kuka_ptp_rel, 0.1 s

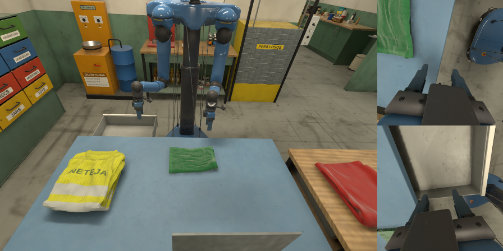R joints 30 -2 116 2 -110 61, 383 -381 891, 8 -1 -100, -100 0 -8, 60. L joints -15 13 101 -2 -106 -76, 515 107 907, 13 0 -99, -99 0 -13, 60. Torso joints 716. Base. Camera 1436 -103 1690, -76 6 -65, 4 100 5

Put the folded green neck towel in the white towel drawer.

R: PTP_REL {A1 -3.15, A2 0.94, A3 -0.80, A4 -0.29, A5 -0.08, A6 3.05}
L: PTP_REL {A1 0.24, A2 1.03, A3 -1.52, A4 0.06, A5 0.47, A6 -0.20}
